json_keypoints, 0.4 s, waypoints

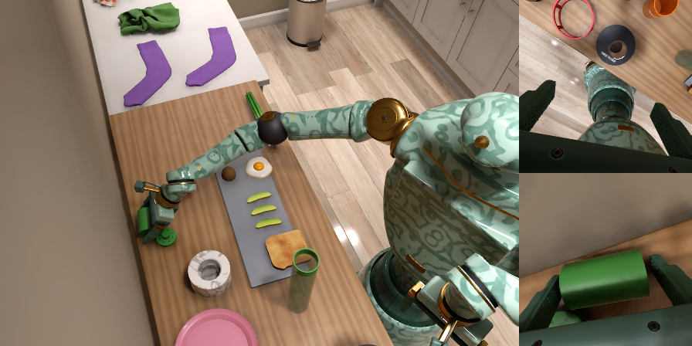R 610 -605 19, 55 -26 -79, -45 -89 -2, 99. L 391 132 364, 0 0 -100, 0 -100 0, 110. Base. Camera 799 119 1196, -39 -44 -81, -76 65 1
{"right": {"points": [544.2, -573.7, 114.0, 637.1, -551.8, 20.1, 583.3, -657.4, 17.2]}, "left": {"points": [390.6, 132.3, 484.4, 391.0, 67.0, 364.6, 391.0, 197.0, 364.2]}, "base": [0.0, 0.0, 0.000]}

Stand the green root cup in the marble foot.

{"right": {"points": [544.6, -573.3, 117.2, 630.9, -565.0, 22.7, 589.1, -644.7, 20.5]}, "left": {"points": [391.1, 131.5, 484.7, 391.0, 66.5, 364.7, 391.0, 196.5, 364.7]}, "base": [0.2, 0.6, 0.000]}
